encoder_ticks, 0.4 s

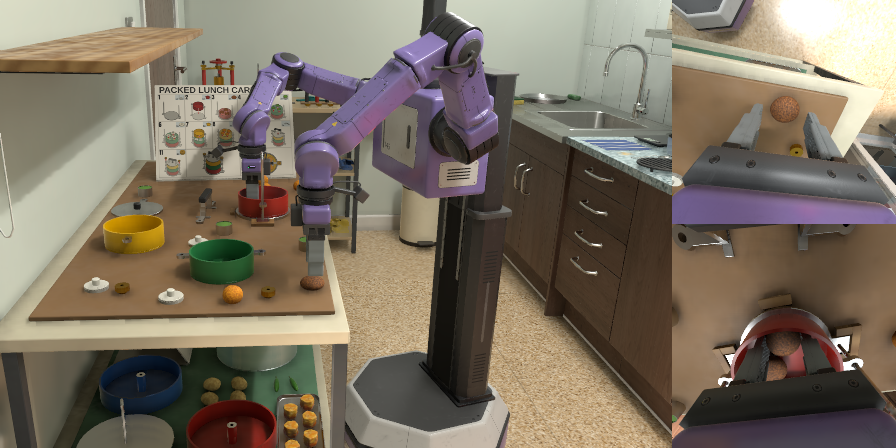R joints 111 27 64 98 82 86 53, 495 -78 37, 0 0 -100, -26 -97 0, 45. L joints 152 27 -6 101 -12 -58 0, 489 398 60, 0 0 -100, 26 97 0, 59. Torso joints 657. Base. Camera 857 1475 536, -34 -88 -33, -94 35 2
3310,2355,2778,3157,2981,3030,2656,45,3779,2358,1979,3196,1908,1391,2048,59,657,0,0,2048

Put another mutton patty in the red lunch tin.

3310,2354,2778,3156,2981,3030,2655,50,3746,2364,1979,3196,1890,1429,2037,56,657,0,0,2048
